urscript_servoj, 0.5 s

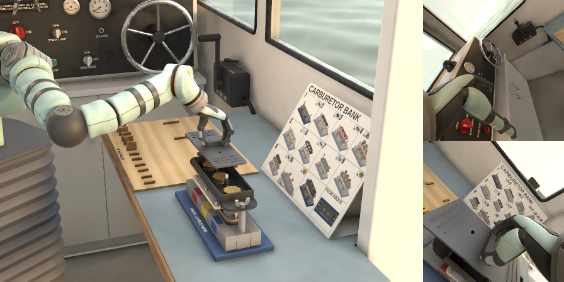R joints -39 68 50 107 89 -80 47, 278 -635 194, 0 0 -100, 85 -53 0, 37, tips 13 14 104, 18 65 106, 3 61 105. L joints 59 98 -28 112 119 -94 64, 440 369 383, 0 0 -100, -100 0 0, 81, tips 13 10 103, 18 -89 104, 3 -89 105. Torso joints 315. Base. Camera -817 -1516 786, 72 58 -39, 63 -78 0
servoj([-0.6859, 1.1837, 0.8777, 1.8719, 1.5500, -1.3901, 0.8125]) # right
rq_move(137) # right
set_thumb([0.013, 0.014, 0.104]) # right
set_index([0.018, 0.065, 0.106]) # right
set_middle([0.003, 0.061, 0.105]) # right
servoj([1.0329, 1.7187, -0.4806, 1.9598, 2.0689, -1.6393, 1.1146]) # left
rq_move(0) # left
set_thumb([0.013, 0.010, 0.103]) # left
set_index([0.018, -0.089, 0.104]) # left
set_middle([0.003, -0.089, 0.105]) # left
set_torso([0.315])
set_base([0.000, 0.000, 0.0000])

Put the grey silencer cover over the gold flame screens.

servoj([-0.6941, 1.1121, 0.9482, 1.7015, 1.6162, -1.3737, 0.5431]) # right
rq_move(184) # right
set_thumb([0.013, 0.024, 0.103]) # right
set_index([0.017, 0.056, 0.104]) # right
set_middle([0.004, 0.060, 0.105]) # right
